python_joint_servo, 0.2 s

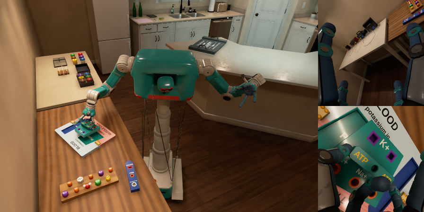R joints -24 30 23 131 27 -89 120, 270 -522 954, 38 -24 -89, -56 -83 -1, 79, tips 0 -46 123, 94 0 110, 0 47 123, 17 0 79. L joints -14 37 61 123 -63 82 -128, 289 461 1253, 75 -65 -14, -66 -75 -3, 126, tips 0 73 123, 73 0 123, 0 -73 123, -73 0 123. Torso joints 584. Base. Camera 1370 -1 1904, -82 -2 -57, -4 100 3
right.servo_j([-0.419, 0.528, 0.397, 2.291, 0.467, -1.556, 2.096])
right.gripper.move(0.079)
right.move_thumb(0.000, -0.046, 0.123)
right.move_index(0.094, 0.000, 0.110)
right.move_middle(0.000, 0.047, 0.123)
right.move_ring(0.017, 0.000, 0.079)
left.servo_j([-0.238, 0.649, 1.073, 2.150, -1.105, 1.438, -2.241])
left.gripper.move(0.126)
left.move_thumb(0.000, 0.073, 0.123)
left.move_index(0.073, 0.000, 0.123)
left.move_middle(0.000, -0.073, 0.123)
left.move_ring(-0.073, 0.000, 0.123)
torso.move(0.584)
base.move(0.000, 0.000, 0.000)

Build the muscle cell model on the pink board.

right.servo_j([-0.318, 0.492, 0.302, 2.302, 0.341, -1.648, 2.203])
right.gripper.move(0.064)
right.move_thumb(0.000, -0.035, 0.122)
right.move_middle(0.000, 0.030, 0.121)
right.move_ring(0.017, 0.000, 0.080)
left.servo_j([-0.239, 0.648, 1.074, 2.151, -1.104, 1.439, -2.242])
